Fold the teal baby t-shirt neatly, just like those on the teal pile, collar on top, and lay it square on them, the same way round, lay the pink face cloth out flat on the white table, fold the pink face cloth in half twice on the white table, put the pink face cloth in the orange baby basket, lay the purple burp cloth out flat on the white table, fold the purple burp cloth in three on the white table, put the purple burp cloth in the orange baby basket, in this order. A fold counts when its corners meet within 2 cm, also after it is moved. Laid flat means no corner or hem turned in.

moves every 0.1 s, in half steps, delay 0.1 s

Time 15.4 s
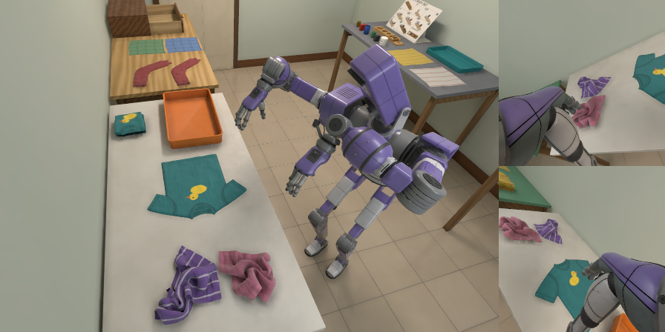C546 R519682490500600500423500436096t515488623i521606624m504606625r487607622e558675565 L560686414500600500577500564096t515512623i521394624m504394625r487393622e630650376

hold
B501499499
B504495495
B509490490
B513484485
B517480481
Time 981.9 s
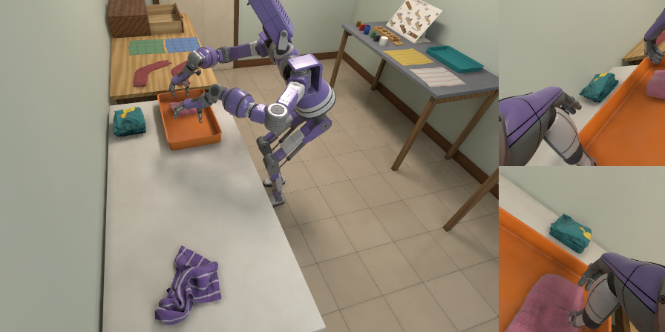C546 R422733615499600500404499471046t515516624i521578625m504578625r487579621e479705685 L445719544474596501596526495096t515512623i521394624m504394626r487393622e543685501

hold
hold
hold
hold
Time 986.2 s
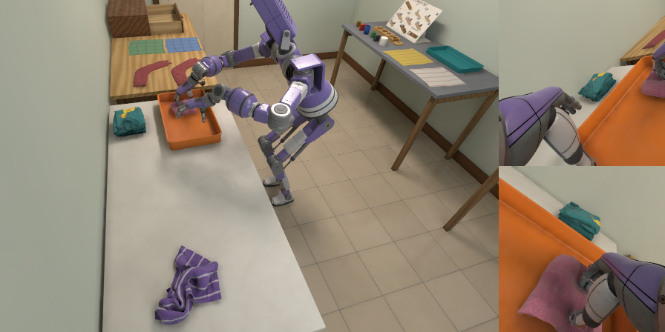C546 R425749616500600500404500471042t515517625i521575625m504574625r487575622e486712687 L447720544474597501596526495096t515512623i521394624m504394626r487393622e547685502

Rt500505500m500495500r500495500
R500504500t500505500i500495500m500495500r500495500
Rt500505500i500493500m500494500r500495500
Rt501506500i500493500m500494500r500495500
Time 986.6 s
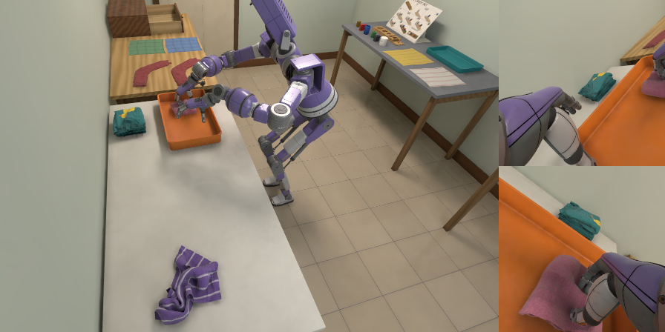C546 R424749616500600500404500471035t514521625i521572626m504570626r487569622e486712687 L447720544474597501596526495096t515512623i521394624m504394626r487393622e547685502

Rt501506500i500493500m500494500r500495500
Rt501507499i500492499m500494499r500495500
Rt501508499i500492499m500493499r500495500
Rt500508499i500492499m500493499r500495500
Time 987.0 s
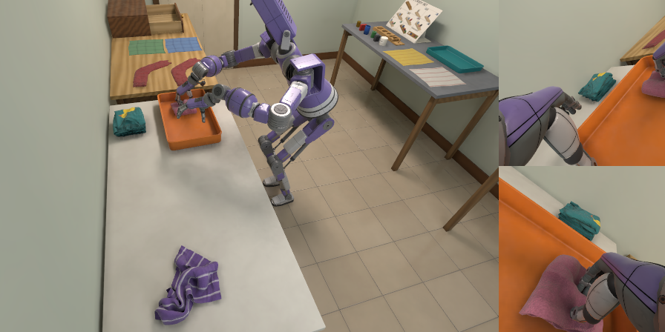C546 R425749616500600500404500471025t515524625i521564626m504564626r487562622e486712687 L447720544474597501596526495096t515512623i521394624m504394626r487393622e547685502

Rt500503500i500494500m500494500r500495500
Ri500494500m500494500r500495500
Ri500493499m500494499r500495500
Ri500491499m500493499r500495500
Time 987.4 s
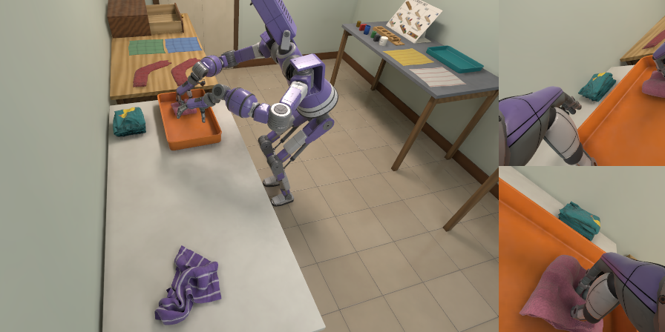C546 R424749616500600500404500471019t514525625i521559626m504559627r487556622e486712687 L447720544474597501596526495096t515512623i521394624m504394626r487393622e547685502

Ri500492499m500493499r500495500
Ri500492499m500493499r500494500
Ri500491498m500492499r500494500
Rt501503499i500495499m500492499
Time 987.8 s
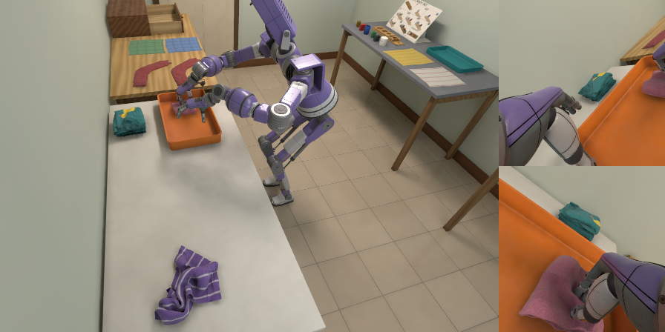C546 R424749616500600500404499471015t514524625i521554627m504554627r487550622e486712687 L447720544474597501596526495096t515512623i521394624m504394626r487393622e547685502

Rt501514497i499492497m500496497
Rt503528492i498487495m501493495
Rt504538486i498480491m501490493
Rt504537484i498480490m501489494
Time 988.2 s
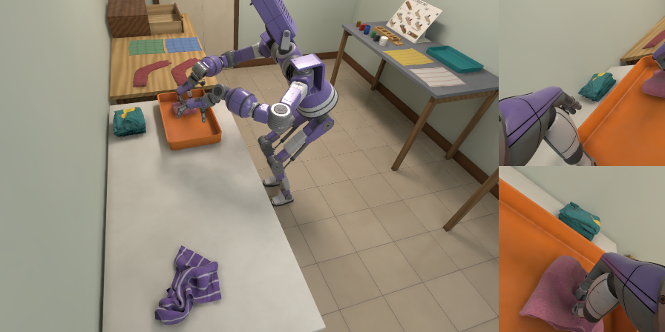C546 R425749616500600500404500471005t515530624i520549625m504551626r487548622e486712687 L447720544474597501596526495096t515512623i521394624m504394626r487393622e547685502

Rt504536484i499481490m501489494
Rm502489494
Ri498480490m503489495
Rt504536484
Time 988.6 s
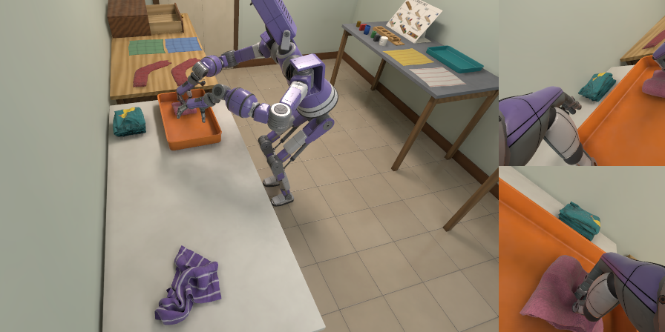C546 R425749616500600500404500471002t515532624i521548625m502550625r487548622e486712687 L447720544474597501596526495096t515512623i521394624m504394626r487393622e547685502

hold
Rm499489494
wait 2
R500494500
R500486500
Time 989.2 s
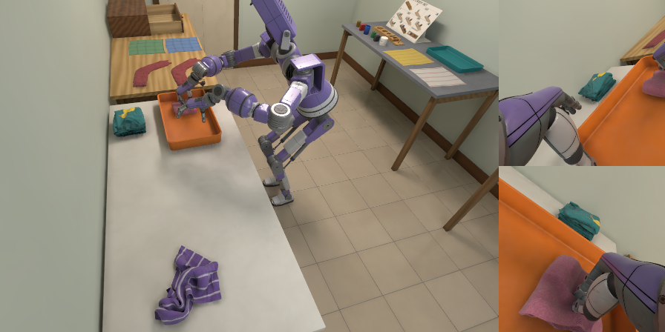C546 R424749616500600500404500471002t516532624i521548625m507549625r487547622e486712687 L447720544474597501596526495096t515512623i521394624m504394626r487393622e547685502

R498478499501500503500
R498472499498502506500
R498464499497502508500
R498460499498500506500
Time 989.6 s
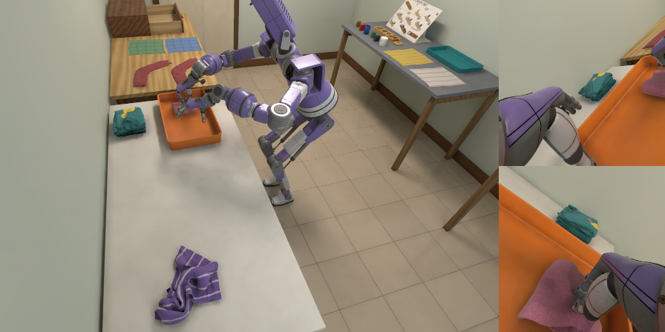C546 R424745616498600500404498472001t516532624i521548625m507549625r487547622e486711688 L447720544474597501596526495096t515512623i521394624m504394626r487393622e547685502

R499458497498500506500
R499460497498500506500
R499460497498500506500
R498460499498500506500
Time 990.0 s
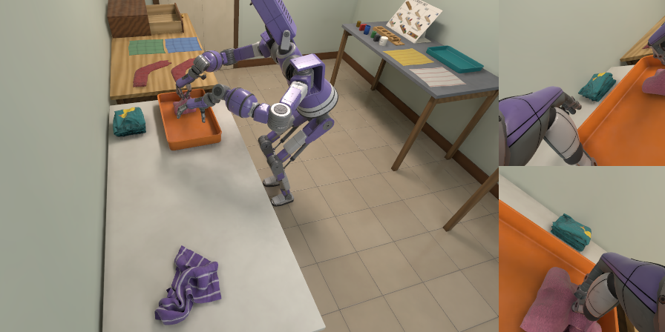C546 R424737615493600498404493472001t516532624i521548625m508549625r487547622e485709688 L447720544474597501596526495096t515512623i521394624m504394626r487393622e547685502

R498464499498500506500
R498470499497500505500
R498478499498500503500
R500484500
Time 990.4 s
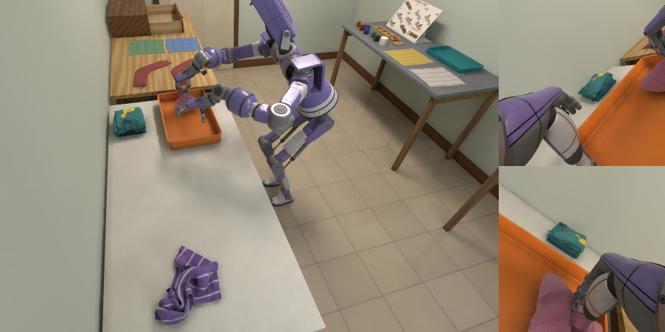C546 R423729615489599497405488472001t516532624i521548625m508549625r487547622e484707688 L447720544474597501596526495096t515512623i521394624m504394626r487393622e547685502

R501492498501500503500
hold
hold
hold
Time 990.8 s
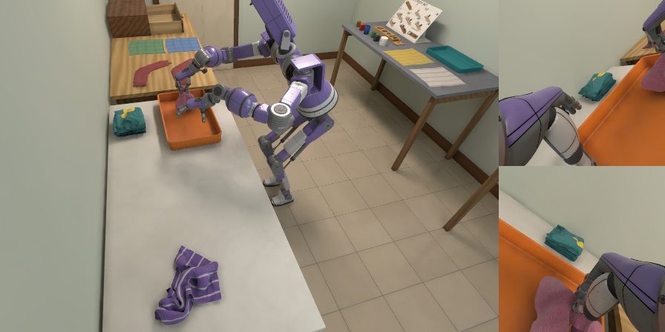C546 R423727615487599497405486472001t516532624i521548625m508549625r487547622e484706688 L447720544474597501596526495096t515512623i521394624m504394626r487393622e547685502

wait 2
R500492500499500502500
R498482499497500505500
R498470499496500509500e497488508
R498462499497500512500
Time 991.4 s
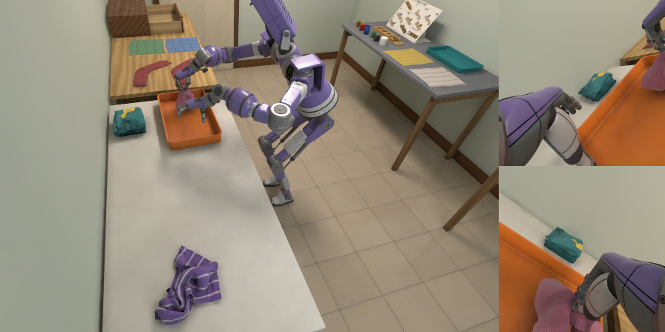C546 R423725614485599495405484473001t516532624i521548625m508549625r487547622e484706688 L447720544474597501596526495096t515512623i521394624m504394626r487393622e547685502

R497454498496500514500
R496450495495500516500
R497448493495498518500
R495446492494498520500
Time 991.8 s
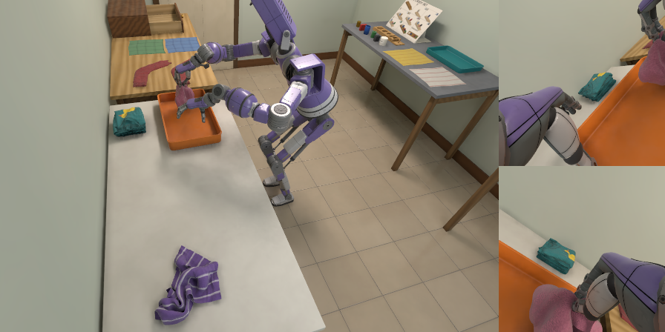C546 R422715614474596492408473473001t516533624i521549625m508550626r487547622e483704690 L447720544474597501596526495096t515512623i521394624m504394626r487393622e547685502

R497448491495500518500
R497450491494500517500
R496450488494500517500
R495450490495500518500e496488499
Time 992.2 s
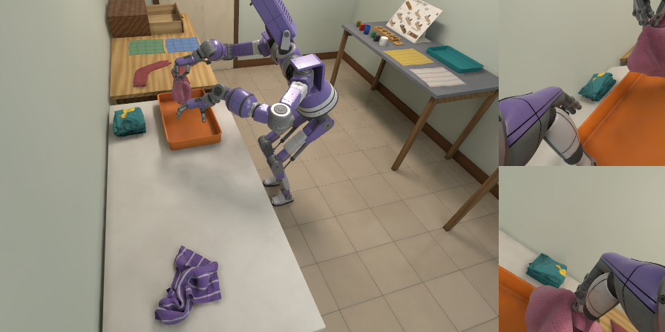C546 R421704612462592488412460474001t516533624i521549625m508550626r487547622e482702689 L447720544474597501596526495096t515512623i521394624m504394626r487393622e547685502

R496450488495500518500e493484496
R494450487495500518500
R495452482495500518500
R496450481494500520500
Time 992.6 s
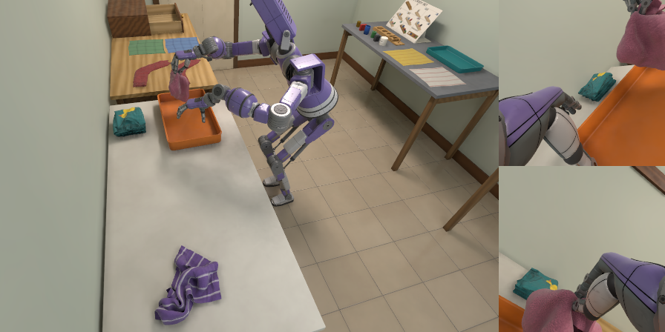C546 R419693609450585485418448476001t516533624i521549625m508550626r487547622e481699688 L447720544474597501596526495096t515512623i521394624m504394626r487393622e547685502

R496456481494500517500
R495462482495500516500
R496474488498500511500
R498482492497500508500
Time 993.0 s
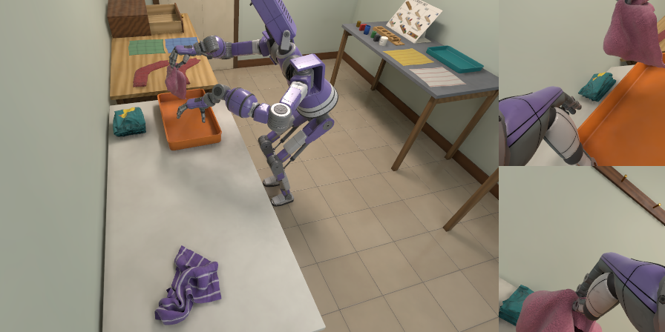C546 R418684605440578482425438478001t516534624i521549625m508550626r487547622e480698685 L447720544474597501596526495096t515512623i521394624m504394626r487393622e547685502

R499490494i497478489
hold
hold
hold
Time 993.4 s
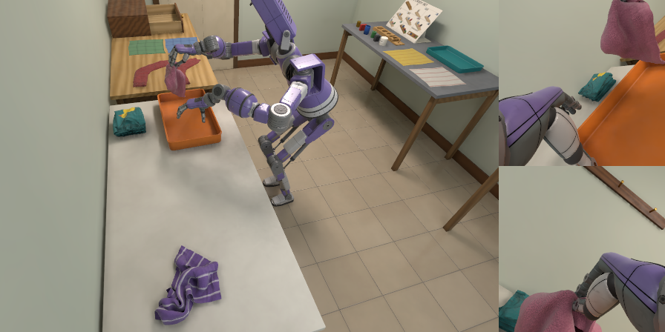C546 R418683604439577481426436479001t516534624i522549625m508550626r487547622e479698683 L447720544474597501596526495096t515512623i521394624m504394626r487393622e547685502

Rm497488493
hold
Rm497488494
hold
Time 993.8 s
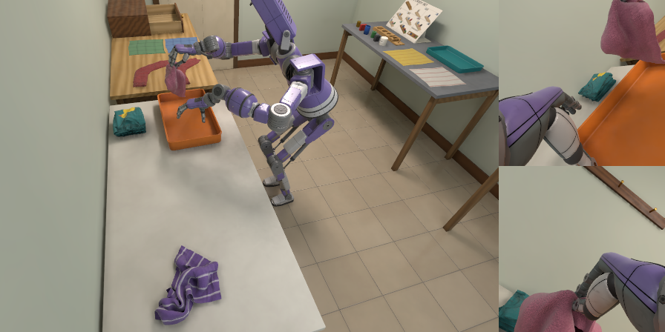C546 R418683604439577481426436479001t516533624i522549625m509550626r487547622e479698684 L447720544474597501596526495096t515512623i521394624m504394626r487393622e547685502

hold
Rm498487493
hold
Rt504535484
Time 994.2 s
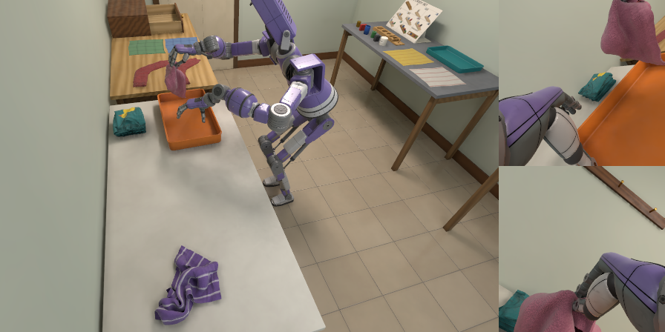C546 R418683604439577481426436479001t515533624i522549625m504550626r487547622e479698684 L447720544474597501596526495096t515512623i521394624m504394626r487393622e547685502

Rm502487493
hold
hold
hold
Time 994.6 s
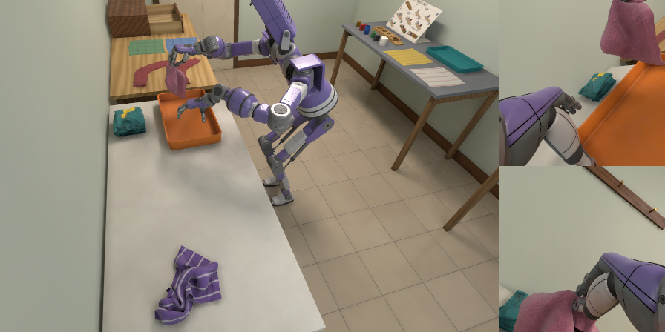C546 R418683604439577481426436479001t515534624i522549625m504550626r487547622e479698684 L447720544474597501596526495096t515512623i521394624m504394626r487393622e547685502

hold
hold
hold
hold
hold
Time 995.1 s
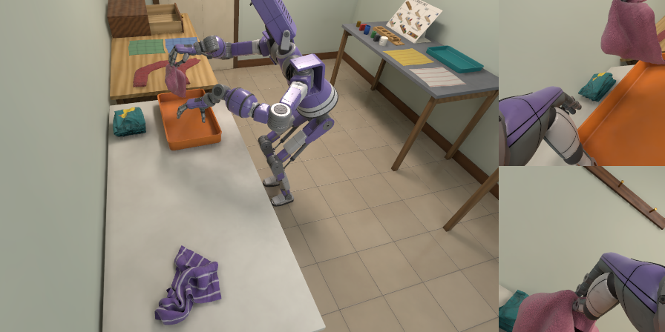C546 R418683604439577481426436479001t516534624i522549625m504550626r487547622e479698684 L447720544474597501596526495096t515512623i521394624m504394626r487393622e547685502

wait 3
B500501500
B500503500
B500506500
B500509500
B499511500
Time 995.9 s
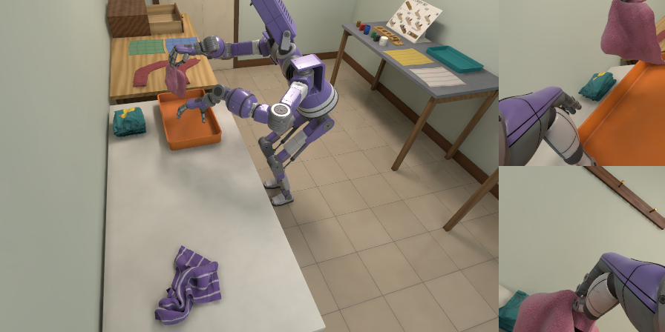C546 R418683603439577481426436479001t516534624i522549625m504550626r487547622e480698682 L447720543474597501596526495096t515512623i521394624m504394626r487393622e547685501

B499513500
B499516500
B500518500
B500520500
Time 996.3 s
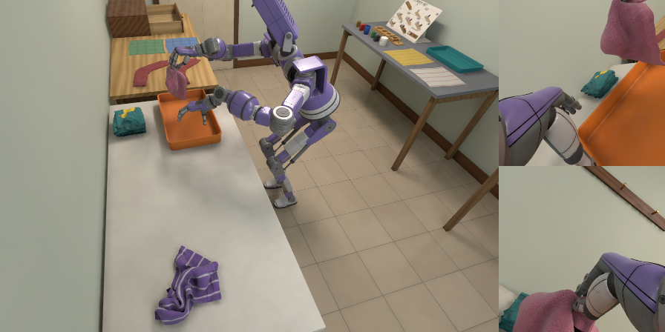C546 R420683598439577481426436479001t516534624i522549625m504550626r487547622e482698677 L449720538474597501596526495096t515512623i521394624m504394626r487393622e549685496

B499522500
B499524500
B499526501
B499529501
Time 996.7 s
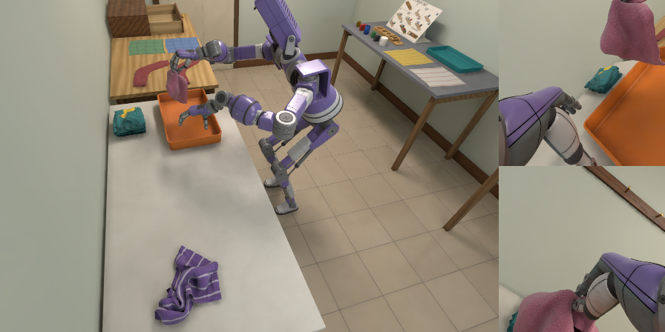C546 R423683589439577481426436479001t516534624i522549625m504550626r487547622e484698669 L452720530474597501596526495096t515512623i521394624m504394626r487393622e552685488

B499531500
B499532500
B499533500
B499534500
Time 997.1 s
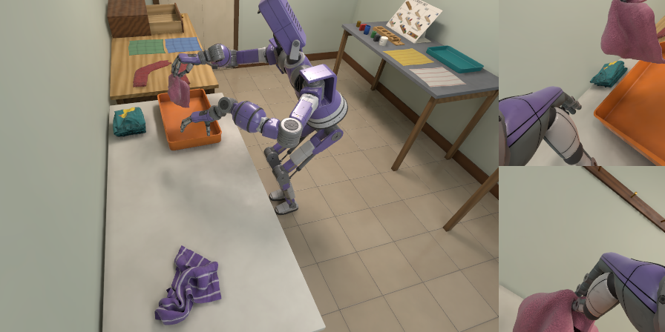C546 R427683577439577481426436478001t516534624i522549625m504550626r487547622e488698657 L456720517474597501596526495096t515512623i521394624m504394626r487393622e556685476

B498536500
B498538501
B499538501
B499539500
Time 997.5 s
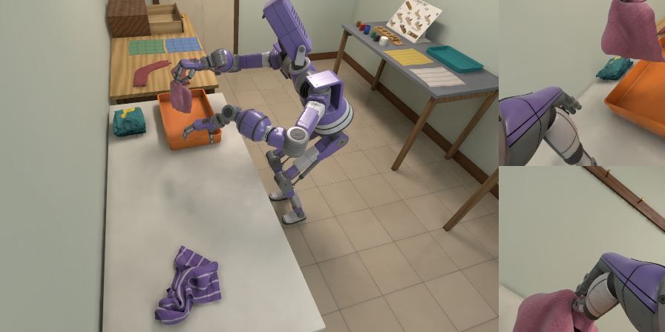C546 R432683563439577481426436478001t516534624i522549625m504550626r487547622e493698643 L461720503474597501596526495096t515512623i521394624m504394626r487393622e561685462

B499540500
B498541500
B498541500
B498542500
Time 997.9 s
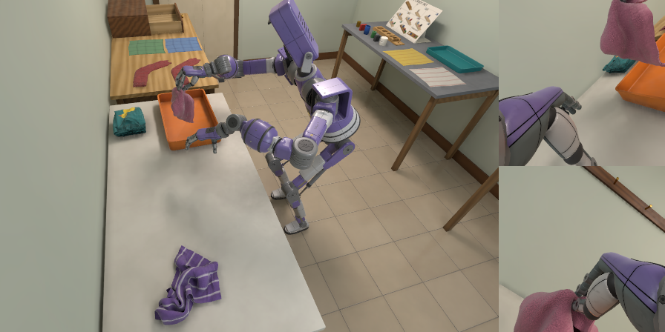C546 R437683547439577481426436478001t516534624i522549625m504550626r487547622e498698627 L466720487474597501596526495096t515512623i521394624m504394626r487393622e566685446

B499542501
B499542501
B499542500
B498542500
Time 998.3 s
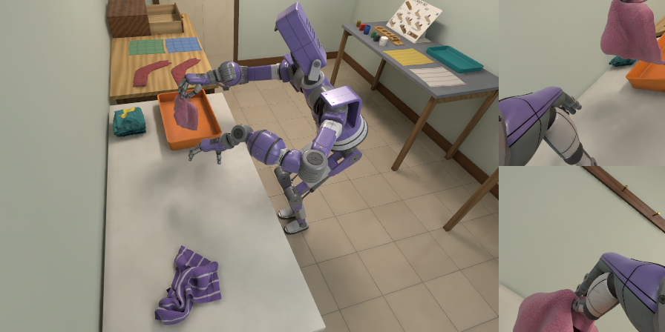C546 R442683530439577481426436478001t516534624i522549625m504550626r487547622e504698610 L472720470474597501596526495096t515512623i521394624m504394626r487393622e572685429

B498543500
B498542501
B499540500
B499539500
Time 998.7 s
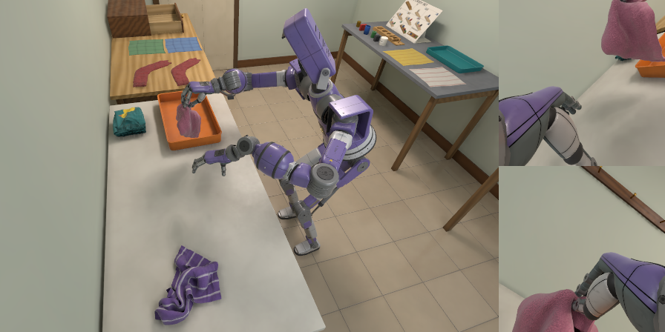C546 R448683513439577481427436478001t516534624i522549625m504550626r487547622e510698593 L478720453474597501596526495096t515512623i521394624m504394626r487393622e578685412

B499538500
B498537501
B498537501
B499536500
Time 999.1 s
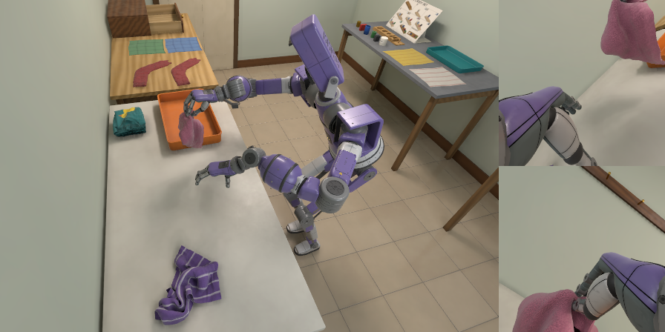C546 R453683498439577481427436478001t516534624i522549625m504550626r487547622e515698578 L483720438474597501596526495096t515512623i521394624m504394626r487393622e583685397

B499534500
B499532500
B499530500
B499529500
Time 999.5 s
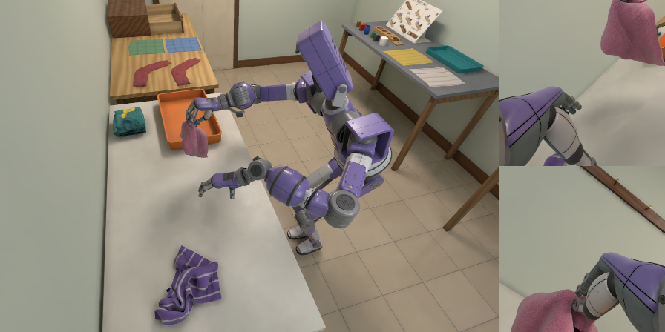C546 R458683484439577481427436478001t516534624i522549625m504550626r487547622e519698564 L487720425474597501596526495096t515512623i521394624m504394626r487393622e588685384

B499527500
B499524501
B499522500
B499520500
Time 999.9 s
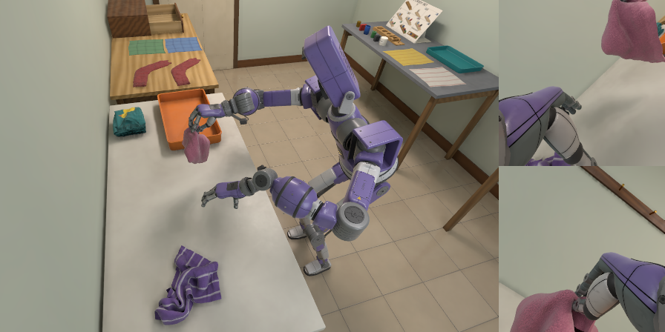C546 R462683473439577481427436478001t516534624i522549625m504550626r487547622e523698553 L491720414474597501596526495096t515512623i521394624m504394626r487393622e591685373

Rt504535484 B499519500
B500517501
B500514500
B500511500
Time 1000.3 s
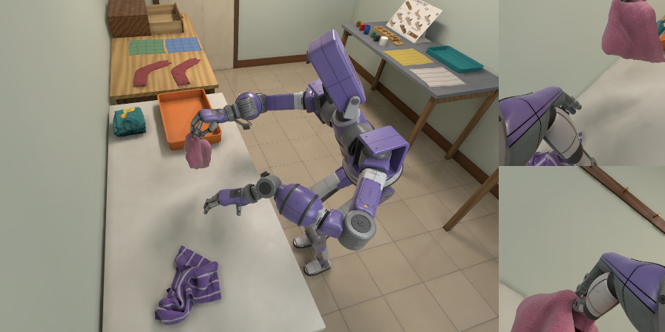C546 R464683466439577481427436478001t516534624i522549625m504550626r487547622e525698546 L494720406474597501596526495096t515512623i521394624m504394626r487393622e594685365

B499509500
B499506500
B500504500
hold
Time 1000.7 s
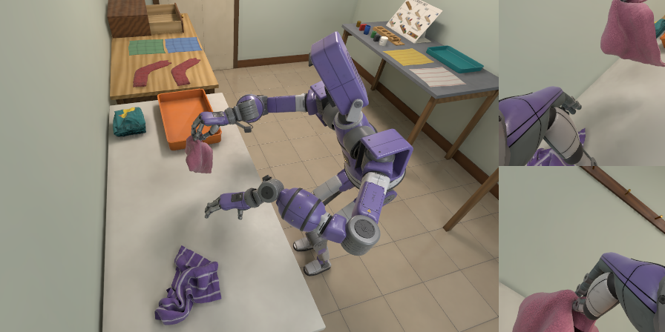C546 R466683462439577481427436478001t516534624i522549625m504550627r487547622e527698542 L495720402474597501596526495096t515512623i521394624m504394626r487393622e596685362

hold
hold
hold
hold
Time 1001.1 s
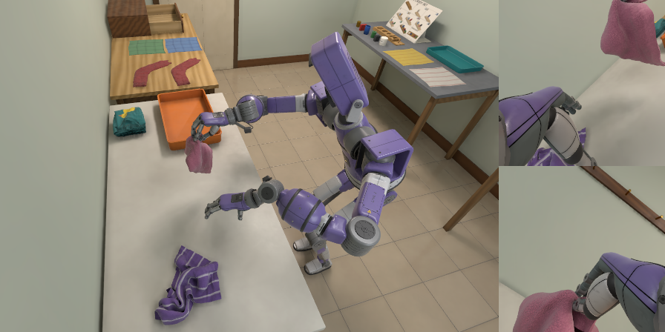C546 R466683462439577481427436478001t516534624i522549625m504550627r487547622e527698542 L495720402474597501596526495096t515512623i521394624m504394626r487393622e595685361

hold
hold
hold
hold
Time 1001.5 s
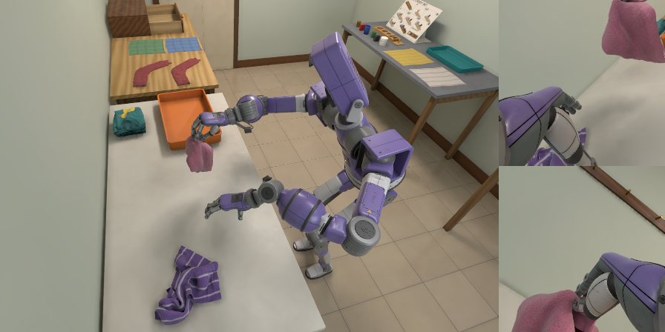C546 R466683462439577481427436478001t516534624i522549625m504550627r487547622e527698542 L495720402474597501596526495096t515512623i521394624m504394626r487393622e596685361

hold
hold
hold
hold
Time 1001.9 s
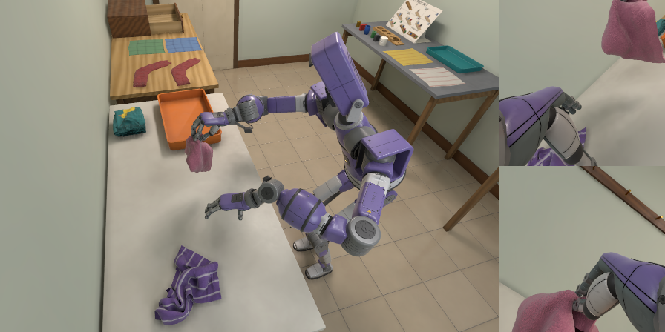C546 R466683462439577481427436478001t516534624i522549625m504550627r487547622e527698542 L495720402474597501596526495096t515512623i521394624m504394626r487393622e596685361

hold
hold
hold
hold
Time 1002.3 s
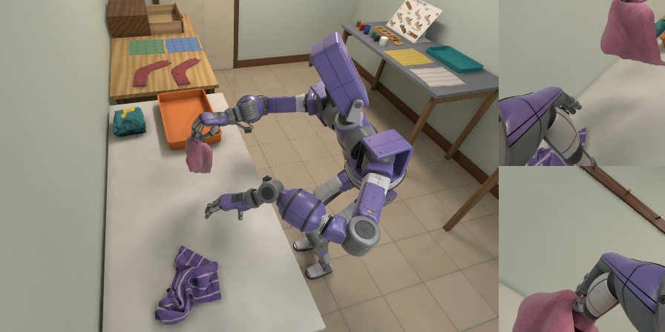C546 R466683462439577481427436478001t516534624i522549625m504550627r487547622e527698542 L495720402474597501596526495096t515512623i521394624m504394626r487393622e596685361

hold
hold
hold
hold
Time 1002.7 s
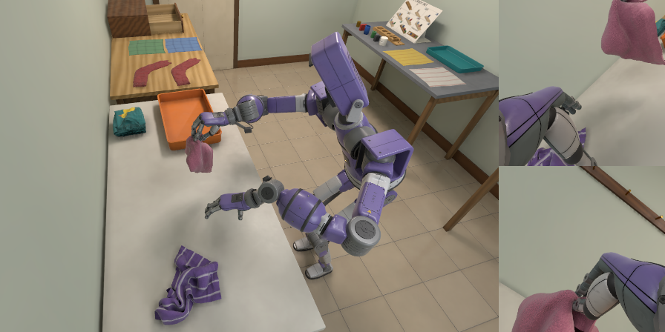C546 R466683462439577481427436478001t516534624i522549625m504550627r487547622e527698542 L495720402474597501596526495096t515512623i521394624m504394626r487393622e596685361

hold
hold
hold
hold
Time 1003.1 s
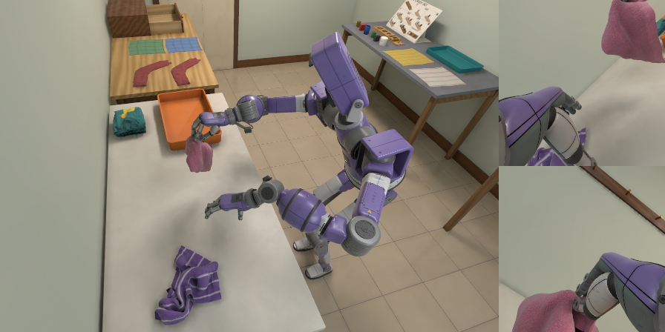C546 R466683462439577481427436478001t516534624i522549625m504550627r487547622e527698542 L495720402474597501596526495096t515512623i521394624m504394626r487393622e596685361

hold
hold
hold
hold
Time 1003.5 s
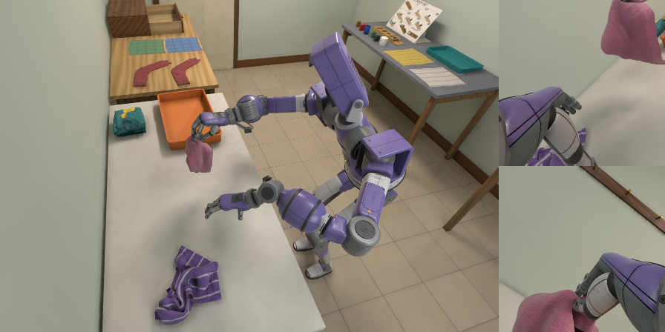C546 R466683462439577481427436478001t516534624i522549625m504550627r487547622e527698542 L495720402474597501596526495096t515512623i521394624m504394626r487393622e596685361

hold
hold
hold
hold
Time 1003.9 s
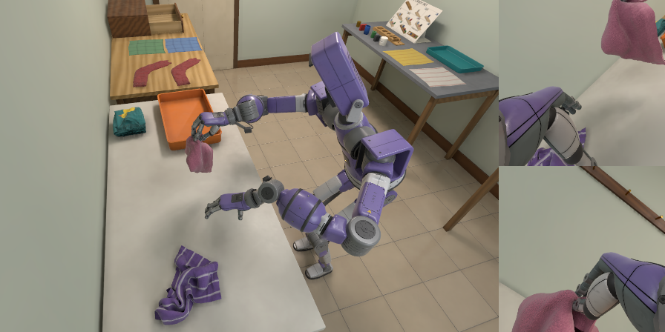C546 R466683462439577481427436478001t516534624i522549625m504550627r487547622e527698542 L495720402474597501596526495096t515512623i521394624m504394626r487393622e596685361

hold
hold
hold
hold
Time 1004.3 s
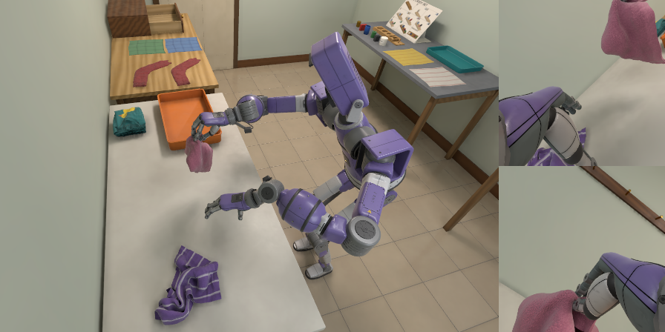C546 R466683462439577481427436478001t516534624i522549625m504550627r487547622e527698542 L495720402474597501596526495096t515512623i521394624m504394626r487393622e596685361

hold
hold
R504504491501500498500
R509510479502500497500
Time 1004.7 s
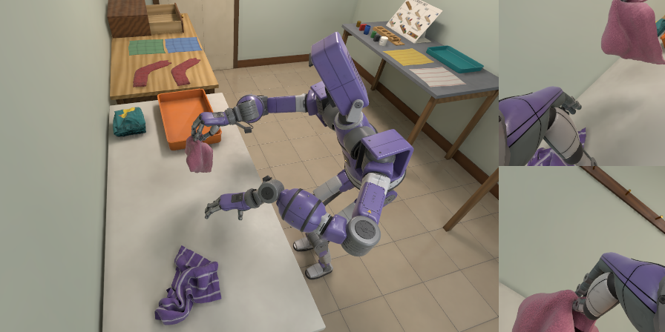C546 R466683462439577481426436478001t516534624i522549625m504550627r487547622e527698542 L495720402474597501596526495096t515512623i521394624m504394626r487393622e596685361

R512520467502500494500
R513526461503500492500
R515534459503502488500
R516540460504502486500
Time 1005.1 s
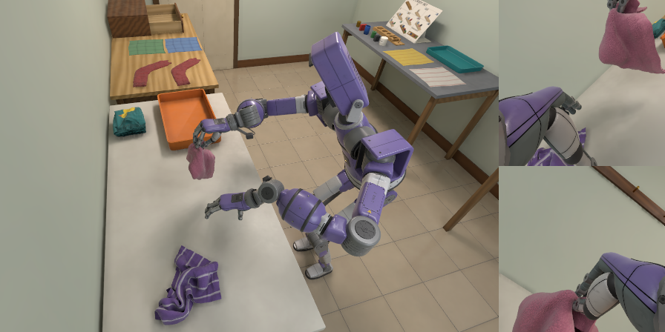C546 R468687455442580483423440477001t516534624i522549625m504550626r487547622e526699536 L495720402474597501596526495096t515512623i521394624m504394626r487393622e596685361

R513544468504500486500
R510544478504500486500
R504544493505500484500e502506494
R502550504506500483500e502506504
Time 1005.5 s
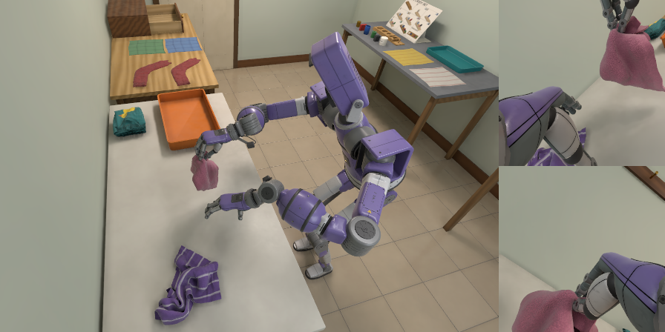C546 R471696449451586485418449476001t516534624i522549625m504549626r487547622e526701530 L495720402474597501596526495096t515512623i521394624m504394626r487393622e595685361

R497552515505500482500e504510512
R496554521505500482500e506514516
R495552526504500483500
R493550529505500484500
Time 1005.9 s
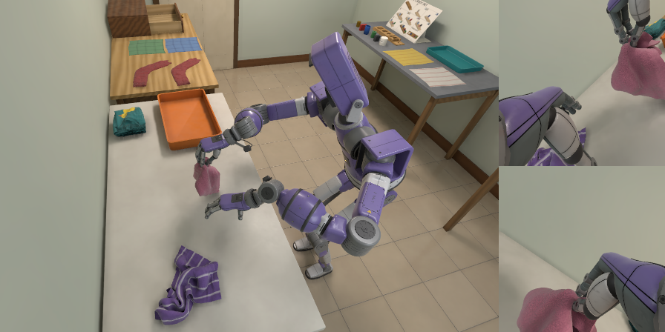C546 R471708452462592489412461474001t516533624i522549625m504549626r487547622e527703531 L495720402474597501596526495096t515512623i521394624m504394626r487393622e596685361

R493546533505500484500
R492542535505500484500
R488540540504500486500
R489536543503500488500
